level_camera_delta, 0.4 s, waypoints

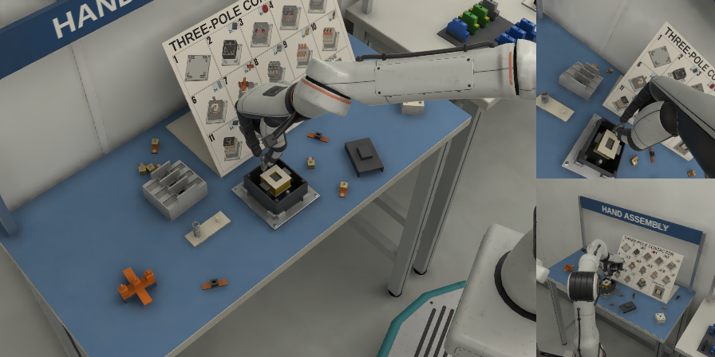R -13 1016 860, 0 100 0, -67 1 74, 1, tips 21 50 176, 23 82 178, 9 62 100, -14 58 89, -31 57 81. Base. Camera 1115, 0 79 62, 100 0 0

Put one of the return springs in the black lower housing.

R500504500500500500499t500502500i500499499m500500500r500500500l500499500 B500500500
